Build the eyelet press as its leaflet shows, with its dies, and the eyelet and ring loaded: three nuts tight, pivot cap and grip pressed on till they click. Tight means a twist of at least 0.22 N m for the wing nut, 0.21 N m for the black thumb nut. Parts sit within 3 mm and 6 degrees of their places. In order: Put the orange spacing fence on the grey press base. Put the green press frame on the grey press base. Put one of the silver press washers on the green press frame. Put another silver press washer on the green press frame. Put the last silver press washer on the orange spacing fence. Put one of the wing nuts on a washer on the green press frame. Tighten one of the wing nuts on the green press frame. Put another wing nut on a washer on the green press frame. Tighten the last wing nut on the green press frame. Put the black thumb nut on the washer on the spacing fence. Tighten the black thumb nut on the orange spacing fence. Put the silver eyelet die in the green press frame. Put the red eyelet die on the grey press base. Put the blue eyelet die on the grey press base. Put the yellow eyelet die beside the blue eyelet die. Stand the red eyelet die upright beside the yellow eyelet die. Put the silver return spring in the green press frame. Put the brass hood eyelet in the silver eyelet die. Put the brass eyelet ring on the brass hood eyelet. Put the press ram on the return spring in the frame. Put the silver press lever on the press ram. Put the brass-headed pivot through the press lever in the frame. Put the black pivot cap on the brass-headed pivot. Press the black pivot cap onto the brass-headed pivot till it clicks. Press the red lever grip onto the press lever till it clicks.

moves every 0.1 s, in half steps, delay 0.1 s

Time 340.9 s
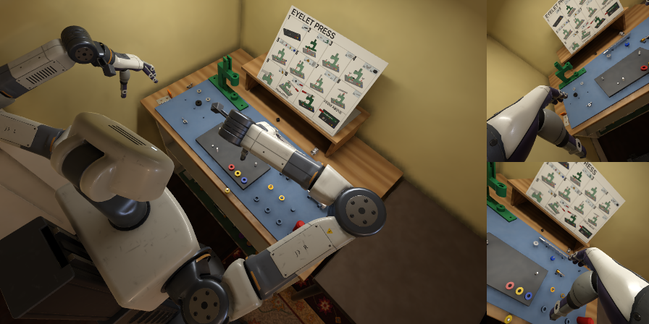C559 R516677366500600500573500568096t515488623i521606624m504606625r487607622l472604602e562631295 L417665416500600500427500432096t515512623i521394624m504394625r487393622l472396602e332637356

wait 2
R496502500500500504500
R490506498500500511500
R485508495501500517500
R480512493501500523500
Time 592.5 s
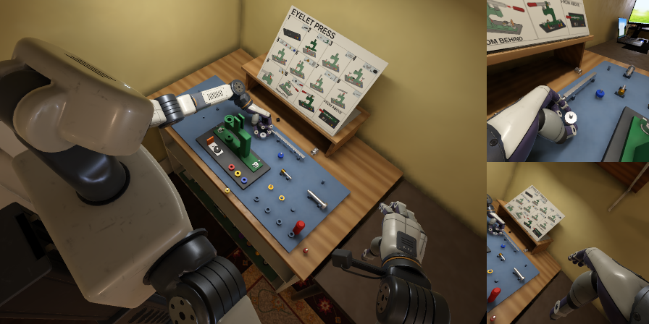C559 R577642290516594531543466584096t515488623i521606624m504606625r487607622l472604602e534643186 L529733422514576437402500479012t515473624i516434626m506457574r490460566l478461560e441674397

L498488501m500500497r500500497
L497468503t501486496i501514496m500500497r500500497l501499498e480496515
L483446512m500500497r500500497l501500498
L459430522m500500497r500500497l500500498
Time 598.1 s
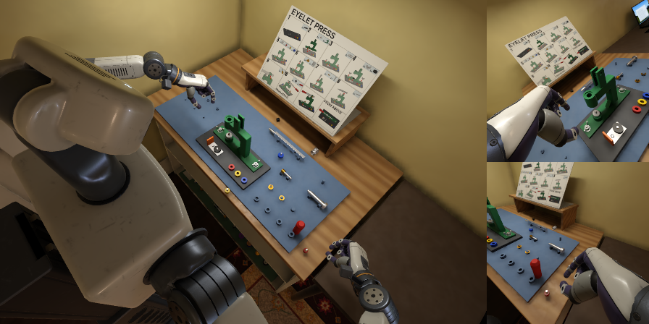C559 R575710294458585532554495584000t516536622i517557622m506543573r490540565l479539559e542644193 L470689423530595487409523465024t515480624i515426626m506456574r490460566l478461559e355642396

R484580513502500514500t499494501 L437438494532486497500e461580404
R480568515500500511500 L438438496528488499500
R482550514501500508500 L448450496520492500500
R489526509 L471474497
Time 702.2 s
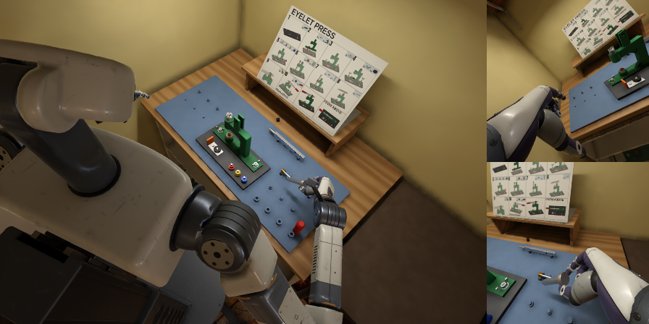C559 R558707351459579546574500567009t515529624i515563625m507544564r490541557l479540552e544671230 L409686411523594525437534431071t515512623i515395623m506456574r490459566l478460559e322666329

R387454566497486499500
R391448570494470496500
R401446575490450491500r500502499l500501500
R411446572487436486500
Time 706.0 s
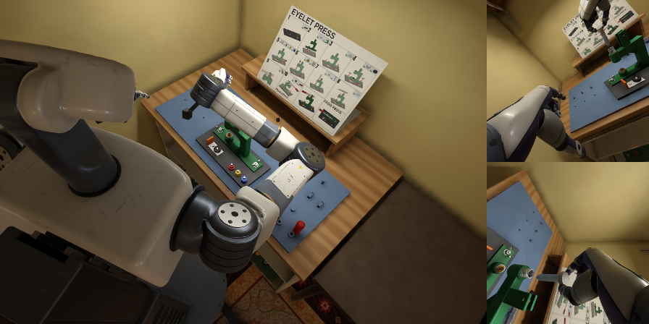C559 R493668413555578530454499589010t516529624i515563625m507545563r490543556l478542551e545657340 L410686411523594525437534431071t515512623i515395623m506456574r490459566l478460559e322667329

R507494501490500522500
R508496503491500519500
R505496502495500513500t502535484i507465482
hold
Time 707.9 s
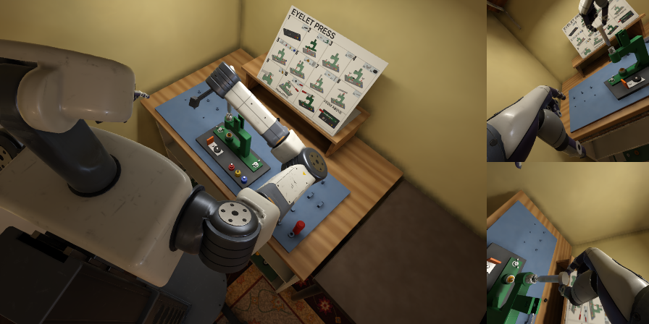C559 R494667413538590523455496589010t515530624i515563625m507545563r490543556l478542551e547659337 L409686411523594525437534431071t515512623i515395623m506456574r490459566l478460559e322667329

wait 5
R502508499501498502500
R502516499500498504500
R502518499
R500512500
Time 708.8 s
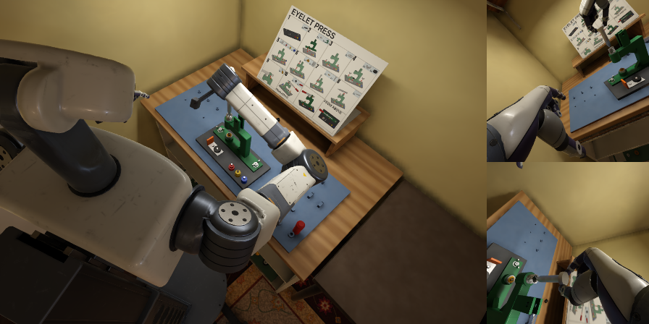C559 R494668413537590523454496589010t515530624i515563625m507545563r490543556l478542551e547660336 L409686411523594525437534431071t515512623i515395623m506456574r490459566l478460559e322667329

R500510500
R500510500t505535484
hold
hold
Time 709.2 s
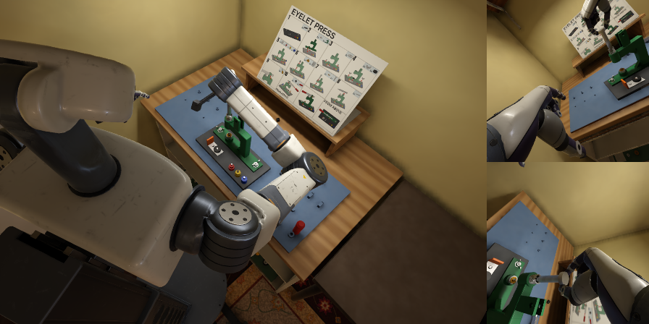C559 R494672413536591523454495589010t515530624i515563625m507545563r490543556l478542551e547662335 L409686411523594525437534431071t515512623i515395623m506456574r490459566l478460559e322667329

hold
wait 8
R500502500
R500506500
R500508500
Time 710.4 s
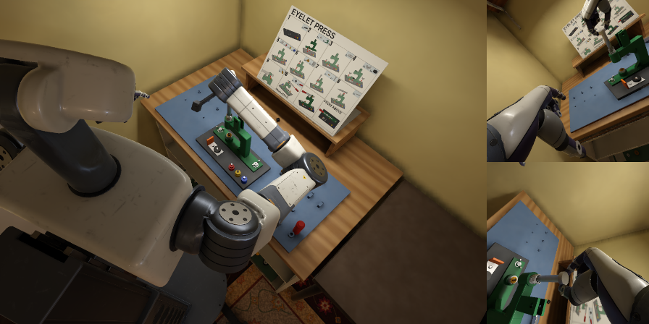C559 R494672413536591523454495589010t515529624i515563625m507545563r490543556l478542551e548662335 L409686411523594525437534431071t515512623i515395623m506456574r490459566l478460559e322667329

R500508500
hold
hold
hold
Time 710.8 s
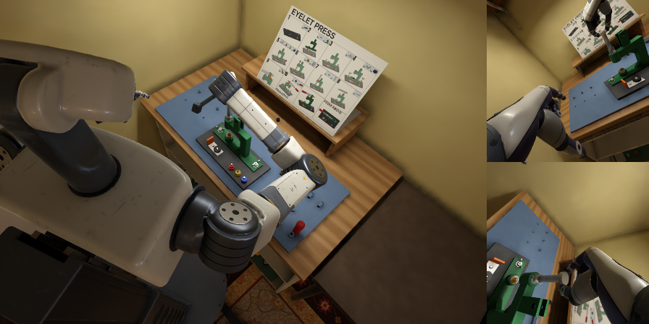C559 R494674414536591523454495589010t515529624i515563625m507545563r490543556l478542551e547663334 L409686411523594525437534431071t515512623i515395623m506456574r490459566l478460559e322667329

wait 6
R499506498e504498498
R499516498e505500496
R499520498
R500520500
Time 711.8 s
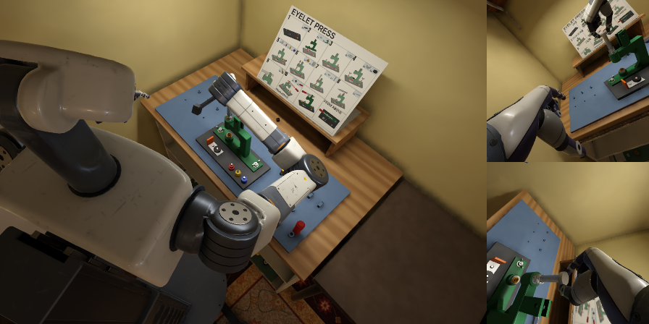C559 R494676413536590523454495589010t515529624i515563625m507545563r490543556l478542551e548663334 L409686411523594525437534431071t515512623i515395623m506456574r490459566l478460559e322667329

R500516500
R500514500
R499510498
R499508498
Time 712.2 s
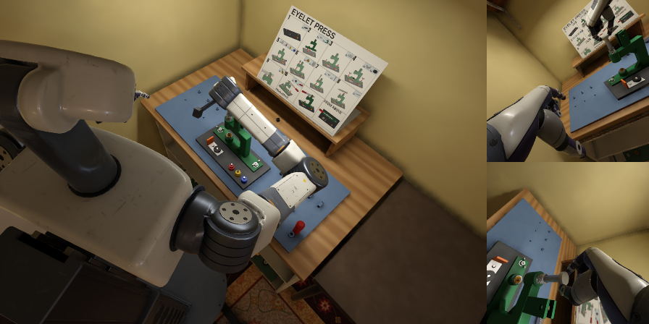C559 R494679413536591523454495589010t515529624i515563625m507545563r490543556l478542551e548664332 L409686411523594525437534431071t515512623i515395623m506456574r490459566l478460559e322667329

R500508500
R500508500
hold
hold
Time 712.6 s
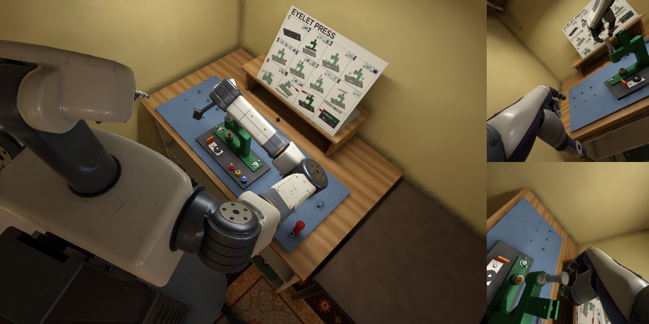C559 R494681413536591523454495589010t515529624i515563625m507545563r490543556l478542551e548665332 L409686411523594525437534431071t515512623i515395623m506456574r490459566l478460559e322667329

hold
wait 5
R498508501
R498516501
R500526500499500498500
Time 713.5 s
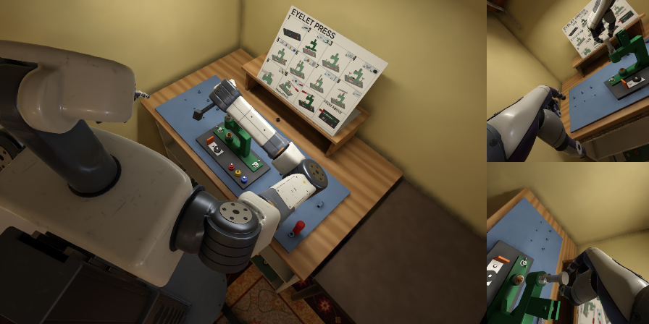C559 R494682413536591523454495589010t515529624i515563625m507545563r490543556l478542551e548665331 L409686411523594525437534431071t515512623i515395623m506456574r490459566l478460559e322667329

R500530500
R500530500
R500526500
R500520500
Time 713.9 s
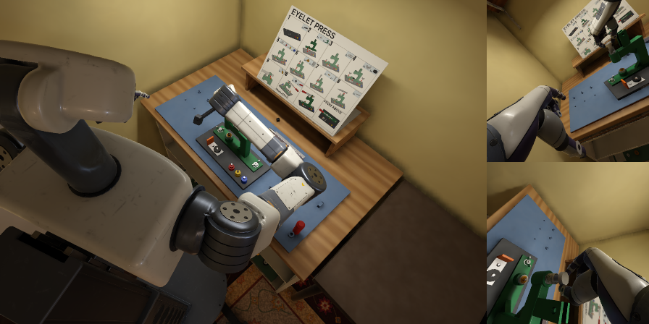C559 R494687413536590523454496589010t515529624i515563625m507545563r490543556l478542551e548668330 L409686411523594525437534431071t515512623i515395623m506456574r490459566l478460559e322667329

R500516500500502500500
hold
hold
hold
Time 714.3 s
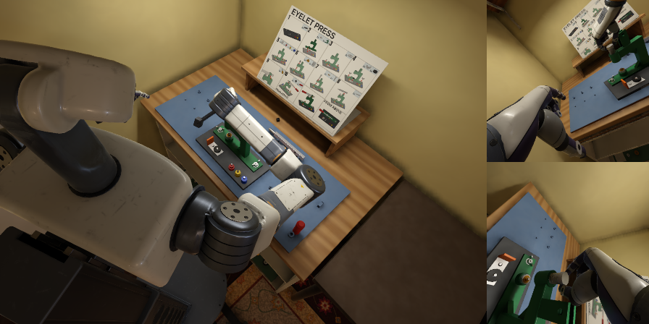C559 R494690414537590522455496589010t515529624i515563625m507545563r490543556l478542551e547669329 L409686411523594525437534431071t515512623i515395623m506456574r490459566l478460559e322667329

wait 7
Rt505534486i506467484
R500500500t503517495i503483494
Rt499500500i500501500
Rt499498500i500502500
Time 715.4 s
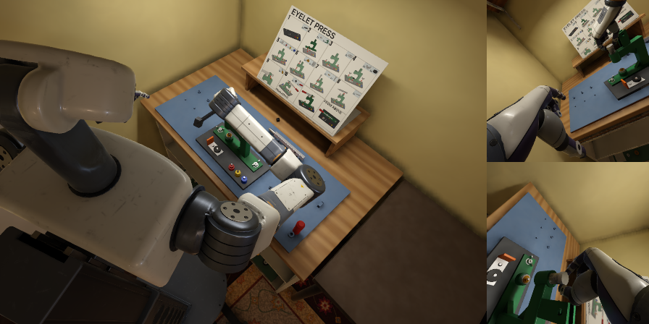C559 R494690414537590523455496589010t516529624i516563625m507545563r490543556l478542551e547669329 L409686411523594525437534431071t515512623i515395623m506456574r490459566l478460559e322667329

Rt499496500i499504500
Rt500491500i500509500m500499503r500498502l500499502
Rt500491500i500509500m500499506r500499504l501498503
Rt500495500i500505500r500497504l501498505
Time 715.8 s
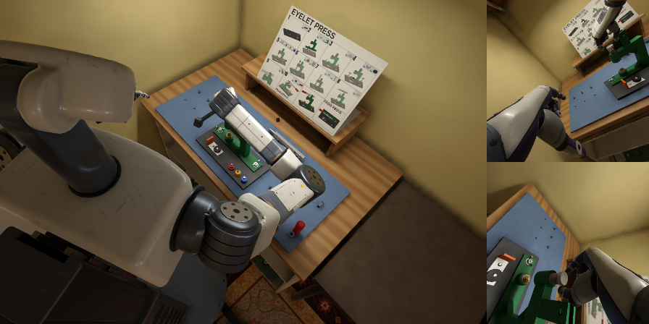C559 R494690414537590523455496589015t515526624i515567625m507545563r490543556l478542551e547669329 L409686411523594525437534431071t515512623i515395623m506456574r490459566l478460559e322667329

Rt499496500m499500506r500499506l500499503
R501500497m499500506r500499503l500500502
R501498497t499496500r500500502l500500502
R498490494t499495501m500500503r500500502
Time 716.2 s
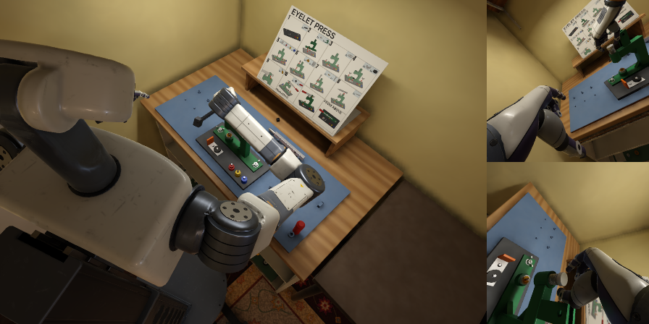C559 R494690414537590523455496589022t516522624i515574625m506544571r490540562l478539556e547669329 L409686411523594525437534431071t515512623i515395623m506456574r490459566l478460559e322667329

R492478492
R485460489500502500500t499494501r500500502l501500502
R481444486498504501500r500500502
R497448508498512505500t499500500
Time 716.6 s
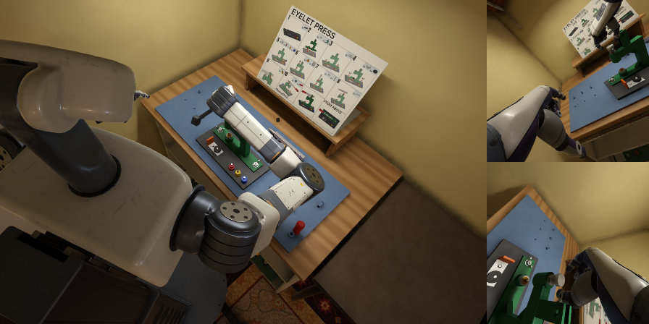C559 R492686413537590522455496589026t515518625i515574625m506543574r490540564l478539558e546668331 L409686411523594525437534431071t515512623i515395623m506456574r490459566l478460559e322667329

R529468542497524508500t500502499l500500501
R568498562496534510500t501503499
R598518561495540513500t501502500
R616526544495544515500t500501500
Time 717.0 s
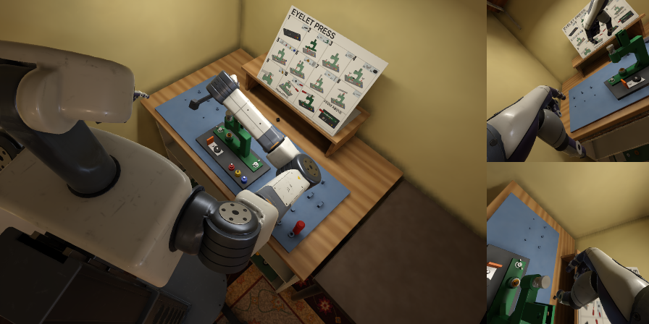C559 R497679418535592515469496595025t515519624i515574625m506543574r490540566l479539559e544665336 L409686411523594525437534431071t515512623i515395623m506456574r490459566l478460559e322667329

R627522527498548516500e524496481
R629512512498550516500
R634504504501554517500
R633506496501554517500
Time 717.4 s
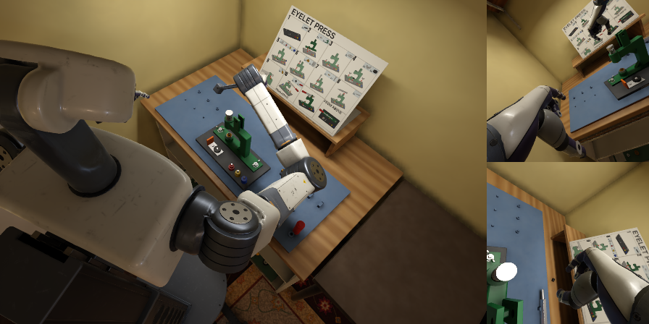C559 R520683424528596502500497600024t515520624i515574625m506543574r490540566l479539559e548664332 L410686411523594525437534431071t515512623i515395623m506456574r490459566l478460559e322667329

R629514486503554516500
R620532475504554516500
R605556462507552517500
R571580452506548515500e514536442
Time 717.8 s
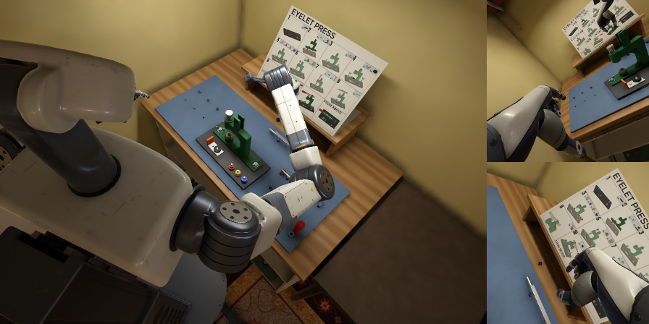C559 R545686422515599496537498593024t515520624i515574625m506543574r490540566l479539559e553665326 L409686411523594525437534431071t515512623i515395623m506456574r490459566l478460559e322667329

R540600446507546512500
R514610451507540510500
R503614462508534509500
R502600475505526507500
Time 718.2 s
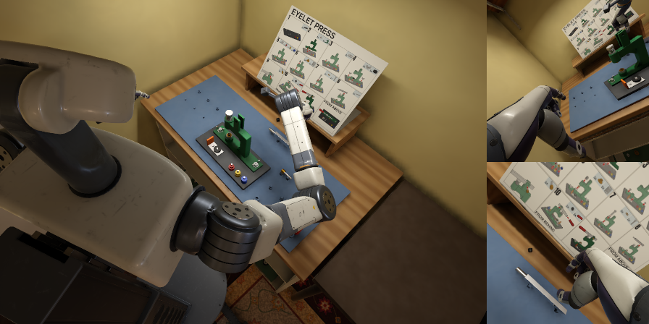C559 R555702414505600497562499579024t515520624i515574625m506543574r490540566l479539559e554674315 L410686411523594525437534431071t515512623i515395623m506456574r490459566l478460559e322667329

R502578488503518503500
R500548496
R499522498501504502500
R500504500
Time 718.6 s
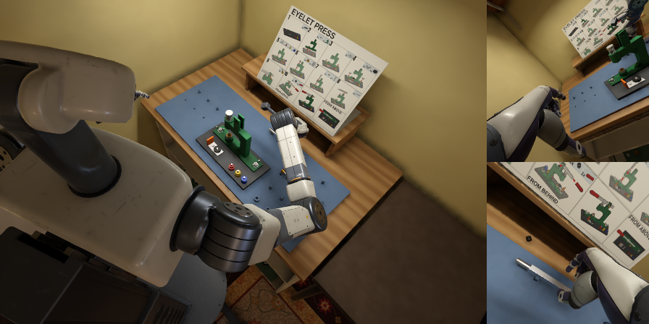C559 R555721410501600500574500567024t515520624i515574625m506543574r490540566l479539559e550680310 L410686411523594525437534431071t515512623i515395623m506456574r490459566l478460559e322667329

R500500500500500500500
hold
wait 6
Rt500504500i500496500
hold
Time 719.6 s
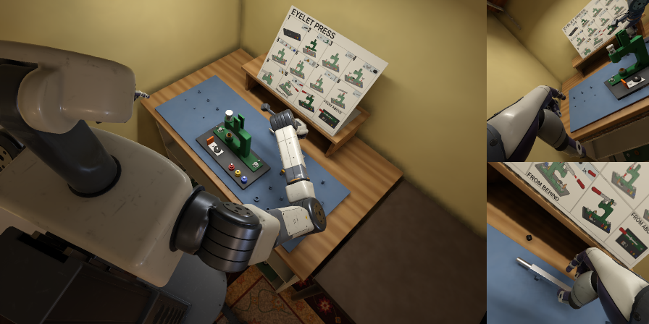C559 R555721409500600500574500567024t515520624i515574625m506543574r490540566l479539559e550681310 L409686411523594525437534431071t515512623i515395623m506456574r490459566l478460559e322667329

Rt500504500i500496500
Rt500504500i500496500
hold
Rt501514497i501486497m500500498r500500498l500500498
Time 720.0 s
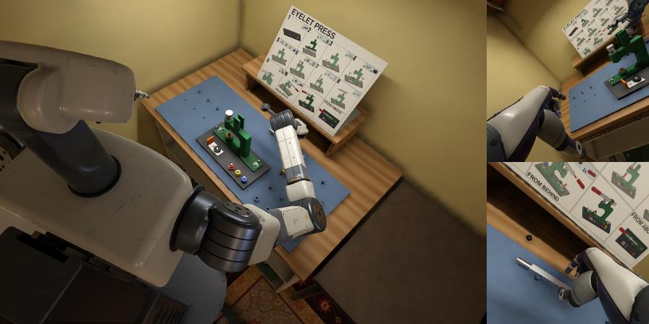C559 R555721409500600500574500567018t515524624i515570625m506543574r490540566l479539559e550681310 L409686411523594525437534431071t515512623i515395623m506456574r490459566l478460559e322667329

Rt500504499i500495499m500500501r499500500l501500500
Rt501516495i502485495m500500498r500500498l500500498
R500506500t499494502i499507502m500500501r500500501l500500501
R502520499
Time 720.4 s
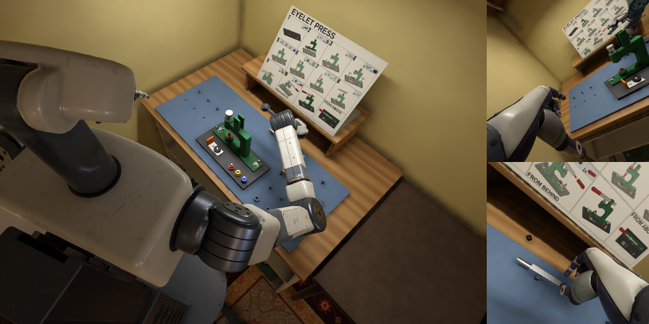C559 R555721409500600500574500567005t516532623i516561624m506543573r490540565l479539559e550681310 L409686411523594525437534431071t515512623i515395623m506456574r490459566l478460559e322667329

R502534499
R502538499m500500501
R500534500
R498528501
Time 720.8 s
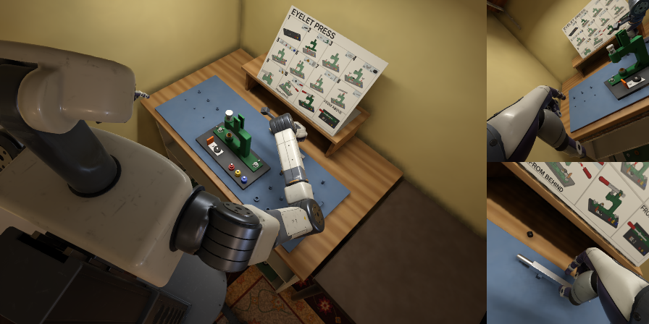C559 R556726409500600500574500567013t515527625i515567626m506543574r490540566l478539559e548682310 L409686411523594525437534431071t515512623i515395623m506456574r490459566l478460559e322667329

R499520498
hold
hold
hold
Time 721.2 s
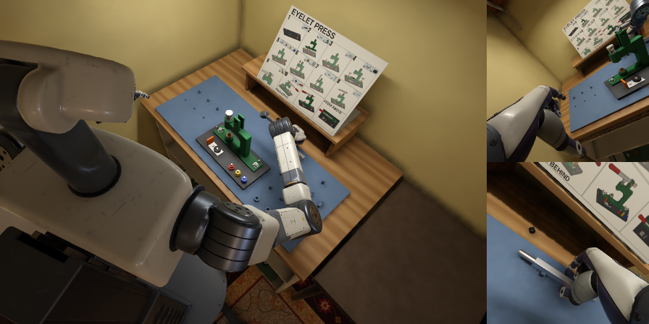C559 R555731409500600500574500567014t515527625i515567626m506543574r490540566l478539559e547683309 L409686411523594525437534431071t515512623i515395623m506456574r490459566l478460559e322667329

hold
Rt500507500i500495500
hold
Rt500507500i500494500
Rt500506500i500494500
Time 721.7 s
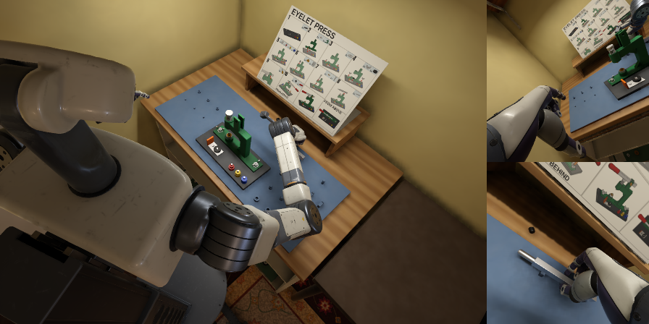C559 R556731409500600500574500567006t515532625i515563626m506543574r490540566l478539559e547683309 L409686411523594525437534431071t515512623i515395623m506456574r490459566l478460559e322667329

Rt500505500i500494500
Rt500500499i501494500
Rt500503499i500497499
Rt501509497i501492497m500500499r500500499
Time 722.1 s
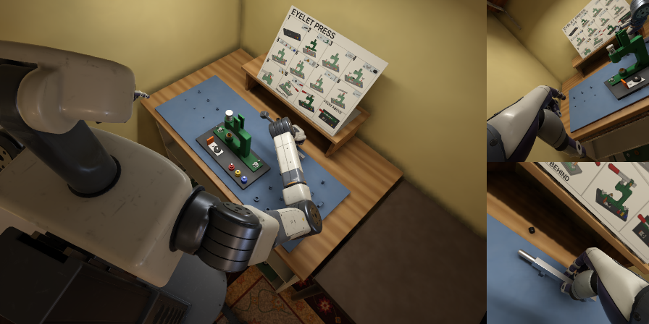C559 R556731409500600500574500567002t515534625i516559626m506543574r490540566l478539559e547683309 L409686411523594525437534431071t515512623i515395623m506456574r490459566l478460559e322667329

Rt502517495i503487495m500500497r500500497l501500497
Rt502520493i503483493
R498498501m500500497r500500497
R499480503m500500497r500500497l501501498e510490502
R501460502m500500497l501501498
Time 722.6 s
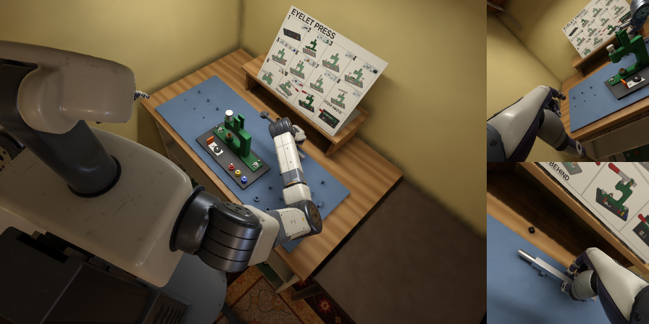C559 R556731409500600500574500567000t515536624i516557626m506544572r490540563l479539557e547683309 L409686411523594525437534431071t515512623i515395623m506456574r490459566l478460559e322667329

R501460502m500500497r500500497l500500498
R499478498m500500497r500500497l500500498
hold
Rm500500497r500501498l500501498
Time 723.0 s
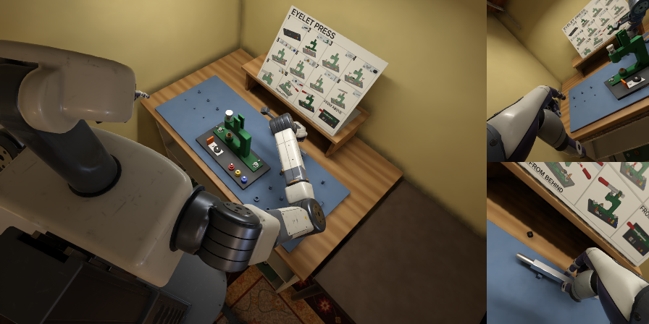C559 R555725409500600500574500567000t514536624i516557626m506544568r490540560l479540554e549681310 L410686411523594525437534431071t515512623i515395623m506456574r490459566l478460559e322667329

hold
Rm500500497r500501498l500501498
Re510490502
R498496501e526474504
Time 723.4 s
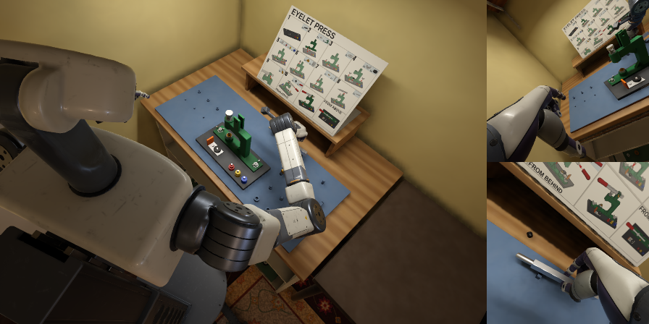C559 R556725409500600500574500567000t514536624i516557626m507544565r490541557l478541552e549681310 L410686411523594525437534431071t515512623i515395623m506456574r490459566l478460559e322667329

Rm500501499r499502499e539460505
Re541454509
Re539452510
Re535452511
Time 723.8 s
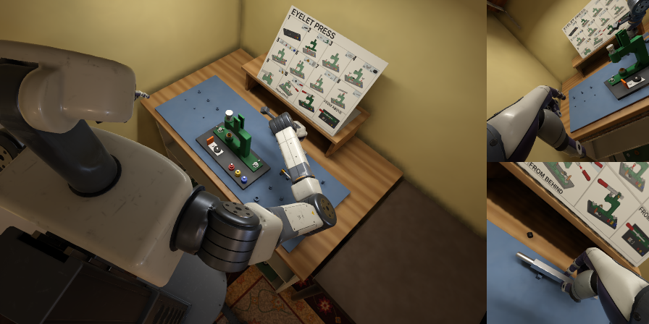C559 R555725409500600500574500567000t514536624i516557626m507545563r490542556l478541551e555675311 L410686411523594525437534431071t515512623i515395623m506456574r490459566l478460559e322667329

Re533450512
Re530450513
R502498499
hold
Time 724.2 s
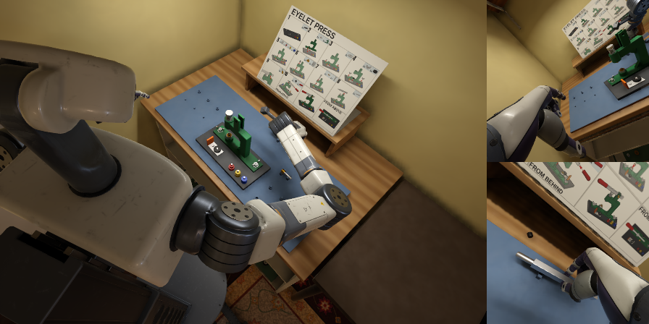C559 R555725409500600500574500567000t514536624i516557626m507545563r490543556l478541551e562665313 L410686411523594525437534431071t515512623i515395623m506456574r490459566l478460559e322667329

hold
hold
Rt504518493
R494482501e505488502
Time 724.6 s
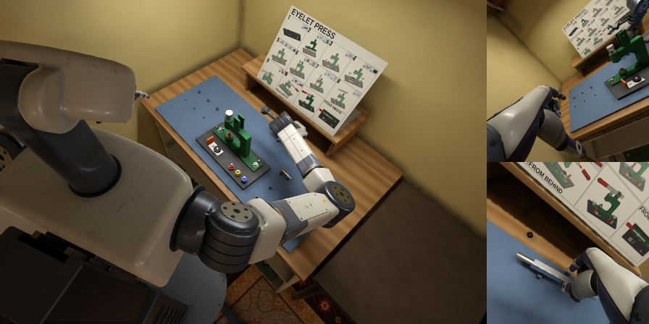C559 R555725409500600500574500567000t514536624i516557626m507545563r490543556l478541551e562664314 L410686411523594525437534431071t515512623i515395623m506456574r490459566l478460559e322667329

R478446500e509478507
R460410502e510472513
R436396503e503476523
R420396506e493478535
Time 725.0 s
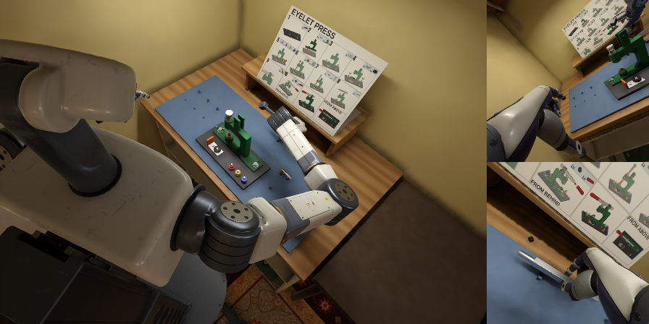C559 R553719409500600500574500567000t516536624i516558626m507545563r490543556l478541551e564661315 L410686411523594525437534431071t515512623i515395623m506456574r490459566l478460559e322667329

R411402505e485480546
R405406506500500500500t502517494e477480553
R400410505e471480560
R398414506
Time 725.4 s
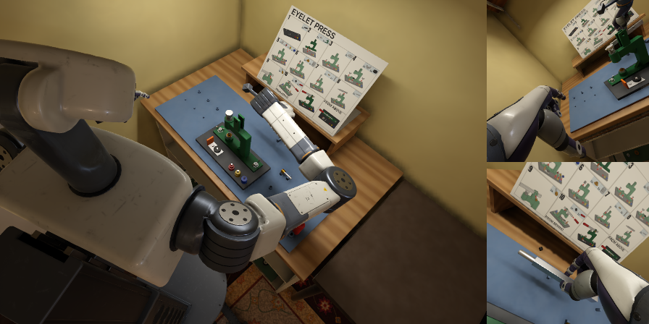C559 R536698410500600501574499567000t516536624i516558626m507545563r490543556l478541551e562657322 L410686411523594525437534431071t515512623i515395623m506456574r490459566l478460559e322667329

R396416505499500498500
R396420505
R389424506
R392438507500500500500e443460570
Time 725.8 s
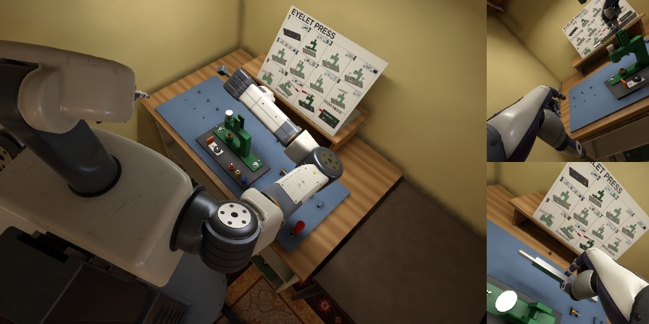C559 R516681411501600501574498567000t515536624i516558626m507545563r490543556l478541551e553653335 L410686411523594525437534431071t515512623i515395623m506456574r490459566l478460559e322667329

R400464505e454446561
R424492504e469448544
R457520501e485470521
R483528501e499482507
